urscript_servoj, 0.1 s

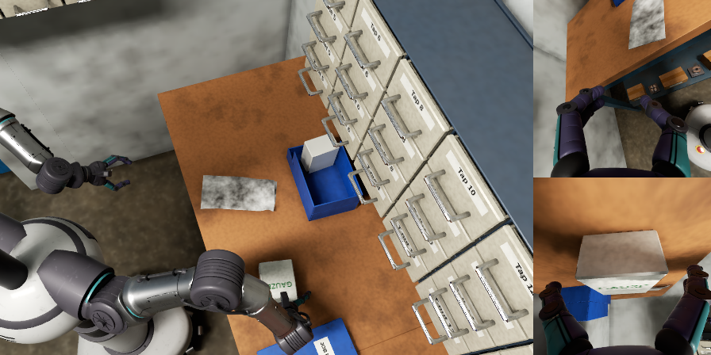R joints 147 41 -67 97 -121 66 -58, 206 -458 907, 50 33 -80, -55 83 0, 83, tips 0 -65 85, 8 64 87, -8 65 87. L joints 117 32 70 142 44 61 -38, 299 0 982, 64 -47 -62, -77 -35 -53, 37, tips 0 25 96, 8 -23 97, -8 -24 97. Torso joints 289. Camera -27 -482 1983, 42 15 -90, 42 -91 4
servoj([2.5620, 0.7100, -1.1680, 1.6864, -2.1073, 1.1604, -1.0137]) # right
rq_move(0) # right
set_thumb([0.000, -0.065, 0.085]) # right
set_index([0.008, 0.064, 0.087]) # right
set_middle([-0.008, 0.065, 0.087]) # right
servoj([2.0411, 0.5540, 1.2271, 2.4789, 0.7640, 1.0569, -0.6683]) # left
rq_move(142) # left
set_thumb([0.000, 0.025, 0.096]) # left
set_index([0.008, -0.023, 0.097]) # left
set_middle([-0.008, -0.024, 0.097]) # left
set_torso([0.289])

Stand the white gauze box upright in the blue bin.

servoj([2.5443, 0.7304, -1.1404, 1.6859, -2.0947, 1.1330, -1.0272]) # right
set_thumb([0.000, -0.062, 0.088]) # right
set_index([0.008, 0.060, 0.090]) # right
set_middle([-0.008, 0.061, 0.090]) # right
rq_move(141) # left
set_thumb([0.000, 0.024, 0.096]) # left
set_index([0.008, -0.024, 0.097]) # left
